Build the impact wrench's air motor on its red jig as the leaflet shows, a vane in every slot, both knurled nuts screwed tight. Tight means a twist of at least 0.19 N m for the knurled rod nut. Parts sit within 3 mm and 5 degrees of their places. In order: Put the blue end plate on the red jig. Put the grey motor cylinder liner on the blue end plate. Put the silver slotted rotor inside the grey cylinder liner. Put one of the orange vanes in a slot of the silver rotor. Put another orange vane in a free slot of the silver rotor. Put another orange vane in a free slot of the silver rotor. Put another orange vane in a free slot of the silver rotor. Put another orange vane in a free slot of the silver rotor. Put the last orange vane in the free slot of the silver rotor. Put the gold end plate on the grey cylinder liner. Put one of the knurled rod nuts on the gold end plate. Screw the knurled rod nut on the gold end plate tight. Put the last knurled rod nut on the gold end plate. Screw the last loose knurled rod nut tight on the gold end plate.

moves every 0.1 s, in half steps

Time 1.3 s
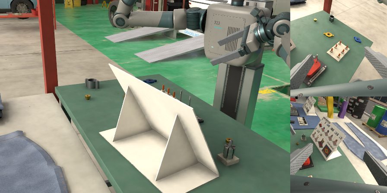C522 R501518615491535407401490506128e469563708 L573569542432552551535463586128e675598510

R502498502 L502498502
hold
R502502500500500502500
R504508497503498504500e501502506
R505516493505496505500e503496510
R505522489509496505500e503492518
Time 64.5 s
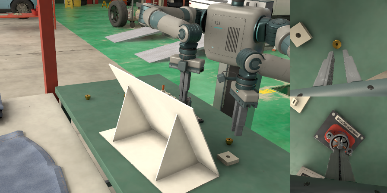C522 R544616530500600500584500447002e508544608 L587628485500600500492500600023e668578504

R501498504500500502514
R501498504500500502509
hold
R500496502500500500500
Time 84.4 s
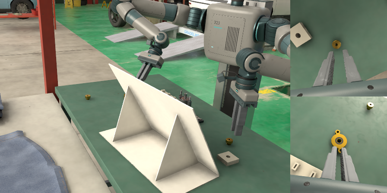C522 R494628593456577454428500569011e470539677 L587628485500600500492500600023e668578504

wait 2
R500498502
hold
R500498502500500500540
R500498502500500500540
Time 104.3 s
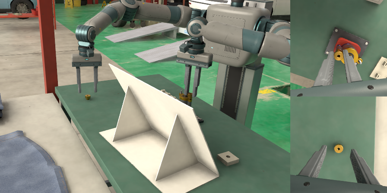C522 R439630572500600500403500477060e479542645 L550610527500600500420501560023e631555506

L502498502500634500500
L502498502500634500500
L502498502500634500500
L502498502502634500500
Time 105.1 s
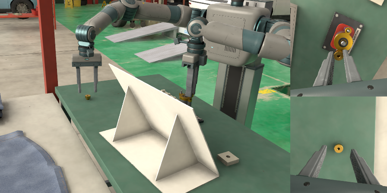C522 R439630572500600500403500477060e479542645 L550610527500600500553500585023e632555506

L502500502500634500500
L502500502500634500500
L502500500500634500500
L502500500500634500500
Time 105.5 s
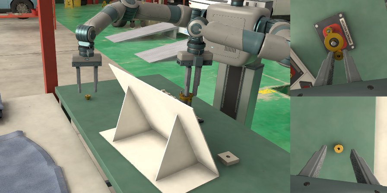C522 R439630572500600500403500477060e479542645 L550610527500600500599500513023e632556506

L502500500500634500500e496500501
L502500500500634500500
L502500500500634500500
L502500500500634500500
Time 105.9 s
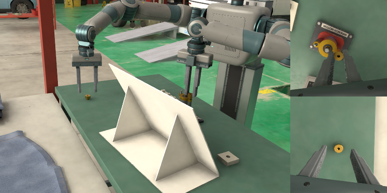C522 R439629572500600500403500477060e479541645 L550610527500600500579500439023e632556505

L502500500500634500500
L502500500500632500500
L500500500500618500500
L500500500500596500500
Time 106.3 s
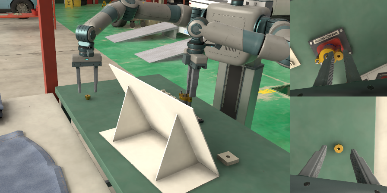C522 R439630572500600500403500477060e479541645 L550610527500600500514500401023e632556506

L500500500500560500500
hold
hold
hold
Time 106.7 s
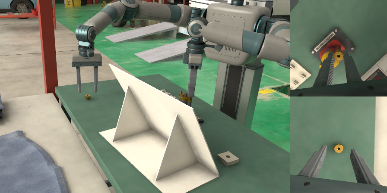C522 R439630572500600500403500477060e479541645 L550610527501600500488500401023e631556506

hold
L500498502500474500515
L500498502500446500509
L500496502500410500500
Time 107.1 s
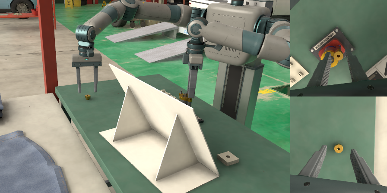C522 R439630572500600500403500477060e479541645 L550610527501600500500500400034e631556506

L502496502498388500500
Re505508491 L502496502498374500500e500494500
L502498502500370500500
L502498502500368502500
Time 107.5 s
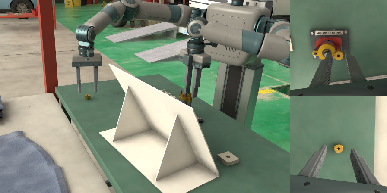C522 R439630572500600500403500477060e479541645 L550610527501600500563500423032e631556506

L502496500500368502500
L502498502500368500500
L502498502500368500500
L502498502500368500500
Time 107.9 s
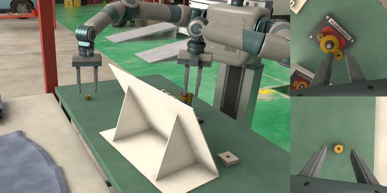C522 R439630572500600500403500477060e479541645 L550610527500600500598500480032e632555506

L502498502500368500500
L502498502500368500500
L502498502500368500500e498498500
L500498502500368500500
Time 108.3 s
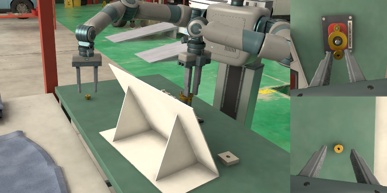C522 R439630572500600500403500477060e479541645 L550610527500600500578500562032e632555506

L500498502500368500500
L502500502500368500500
L502498500500368500500
Re505510489 L502498500498368500500e498494500
